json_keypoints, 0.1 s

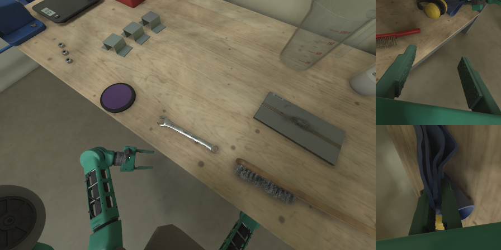R 433 -310 301, 79 13 -60, -59 -10 -80, 10. L 199 223 531, 49 -69 -53, -82 -57 0, 66. Base. Camera 247 31 1202, 30 20 -93, 55 -83 0
{"right": {"points": [338.0, -325.8, 372.7, 441.6, -308.3, 312.7, 423.7, -311.4, 288.5]}, "left": {"points": [140.9, 306.1, 594.8, 163.9, 198.0, 531.2, 234.7, 247.6, 531.2]}, "base": [0.0, 0.0, 0.000]}

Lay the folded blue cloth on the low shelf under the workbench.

{"right": {"points": [310.2, -332.1, 350.0, 410.7, -315.5, 285.8, 398.6, -317.5, 269.6]}, "left": {"points": [140.7, 306.1, 594.7, 163.7, 198.0, 531.1, 234.5, 247.5, 531.2]}}
